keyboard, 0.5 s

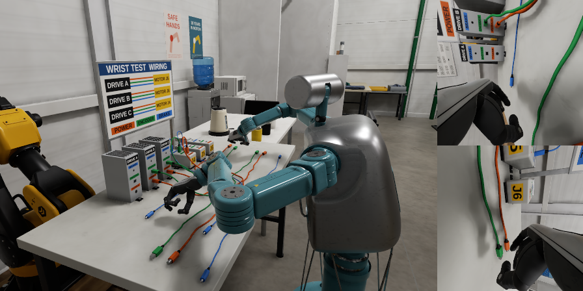R 110 484 1577, 30 71 64, -91 1 42, 15, tips 17 26 107, 17 68 108, 6 44 74. L -157 484 804, -34 71 -62, 87 0 -49, 12, tips 17 -27 106, 18 -66 107, 6 -44 74. Base. Camera 530, 0 30 95, 100 2 0

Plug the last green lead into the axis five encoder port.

R> x1 B -108 3 0.2
